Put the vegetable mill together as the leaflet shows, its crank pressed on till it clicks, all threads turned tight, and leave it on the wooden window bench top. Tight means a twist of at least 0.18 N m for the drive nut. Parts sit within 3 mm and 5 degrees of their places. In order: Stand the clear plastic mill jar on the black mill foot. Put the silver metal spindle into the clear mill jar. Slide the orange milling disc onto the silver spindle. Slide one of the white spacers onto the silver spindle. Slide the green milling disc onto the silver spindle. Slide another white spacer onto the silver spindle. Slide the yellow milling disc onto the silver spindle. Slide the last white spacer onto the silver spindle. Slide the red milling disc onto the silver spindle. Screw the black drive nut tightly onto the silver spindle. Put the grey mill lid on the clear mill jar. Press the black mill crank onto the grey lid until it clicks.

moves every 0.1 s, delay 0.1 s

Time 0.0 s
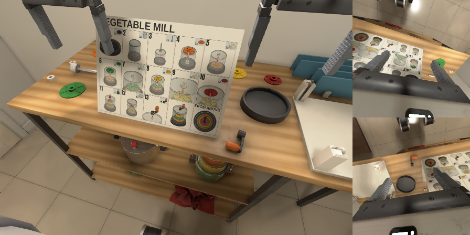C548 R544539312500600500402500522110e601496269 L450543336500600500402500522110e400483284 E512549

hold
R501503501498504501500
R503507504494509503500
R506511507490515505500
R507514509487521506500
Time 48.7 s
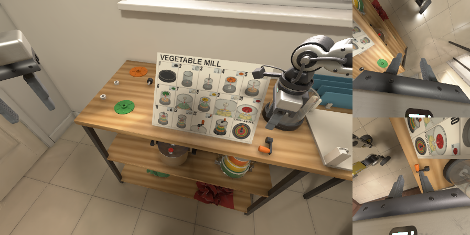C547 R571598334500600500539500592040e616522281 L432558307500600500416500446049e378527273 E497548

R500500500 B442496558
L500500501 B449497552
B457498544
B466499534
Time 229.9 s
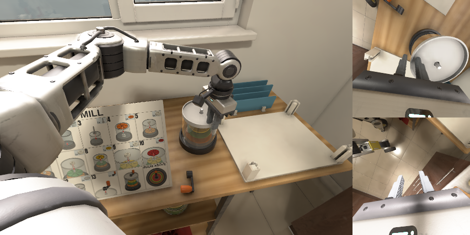C543 R593559260500600500557500582041e619524196 L530603351499600500460499592022e460537340 E534543

R488510508501497502500 L497487499
R479518514501495503500 L493477496
R471524519502494504500 L486469493e484484501
R466529522503492505500 L478465489e474481500
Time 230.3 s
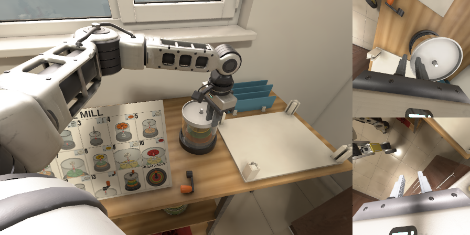C543 R588563264497600501553501585035e619525199 L528598350499600500460499592022e458534340 E534543

R463531524503491505500 L470464484499499500500e466481498
R462532525503492506500 L464465481
R461532525503492506500 L462465481500499500500
R461532525503491506500e493513535 L462465480500499500500
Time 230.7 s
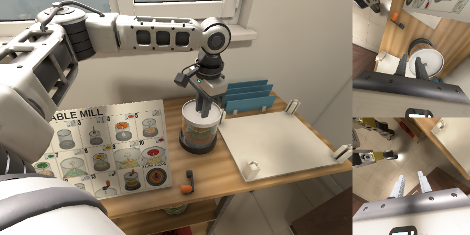C543 R573576274489599504542501591035e619529213 L516582344499600500459500591022e445526339 E534543

R462532524503491506500 L462465480499499500500
R462532524503491506500 L463467481499499500500
R462532525502491506500 L466469482
R462532525502492506500 L472474485
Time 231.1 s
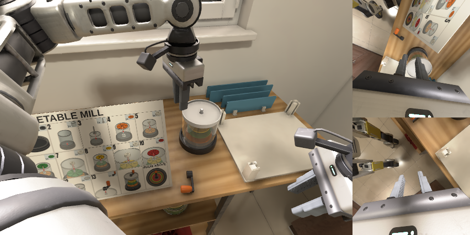C543 R556590285479598506529501596035e615537228 L500568336500600500458500591022e428522335 E534543

R463532524502492506500 L479481489499499500500
R463532524501491506500 L487489494
R462532524501491506500 L495495498
R462531524501491506500 L499499500500500501500
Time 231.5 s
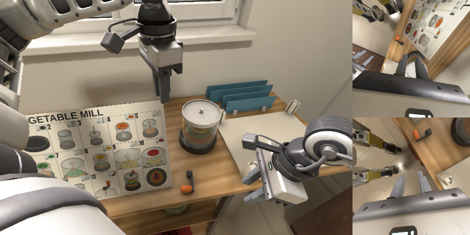C543 R539604296470595504516501599035e607548243 L490559331501600500457500590022e420521331 E534543

R463531524501491506500
R464531523501492506500
R467528521501493506500
R473523518501494505500
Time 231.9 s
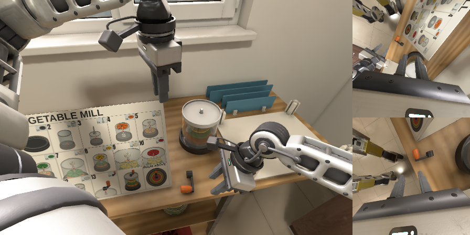C543 R524616305462593500504501600035e593558254 L490559331500600500457500590022e420521331 E534543

R481517513501496503500
R489510508501497502500
R495504503
R499500501
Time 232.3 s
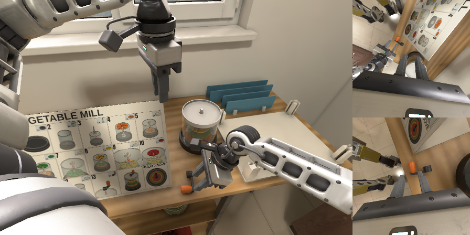C543 R514626312456590498496501600035e583564259 L490559331500600500457500590022e420521331 E534543

hold
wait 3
R501500500
hold
R501500500
